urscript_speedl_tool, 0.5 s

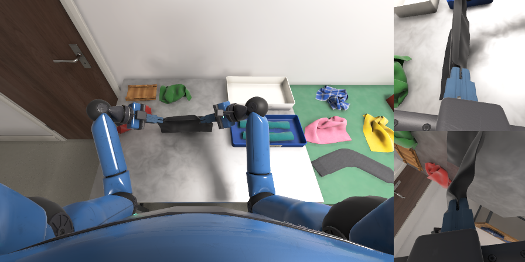R 32 613 406, -75 63 21, 26 57 -78, 2. L -158 612 402, 74 63 25, -3 39 -92, 2. Base. Head 0 60. Camera 785, 0 87 50, 100 0 0

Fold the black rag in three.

speedl(in_tool([-0.012, 0.113, 0.029, -0.03, 0.09, -0.01]), a=5) # right
rq_move(255) # right
speedl(in_tool([-0.022, 0.113, 0.028, 0.00, -0.09, 0.09]), a=5) # left
rq_move(252) # left
set_base([0.000, 0.000, 0.000])
set_head([0.00, 0.00])
